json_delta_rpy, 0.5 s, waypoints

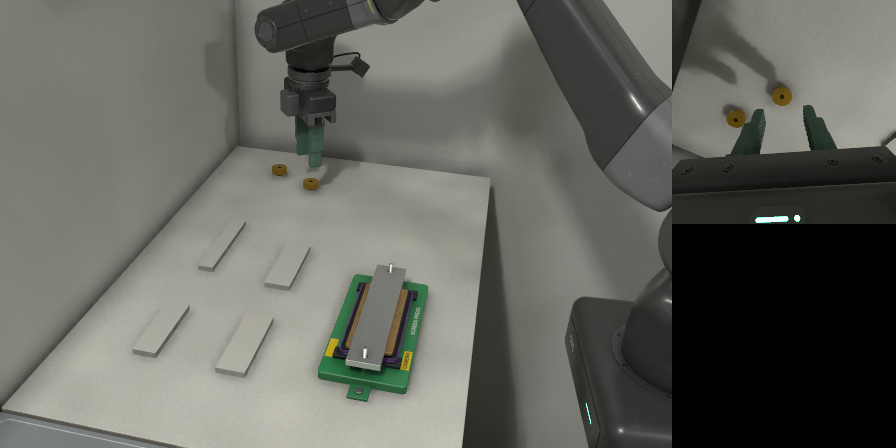R 578 -390 68, 0 0 -100, -54 84 0, 42. Camera 401 703 566, 10 -86 -50, -99 -13 3

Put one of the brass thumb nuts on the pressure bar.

{"arm": {"position": {"x": -4.0, "y": -4.3, "z": -52.8}, "rotation": {"roll": 0.1, "pitch": -0.1, "yaw": -3.9}}}
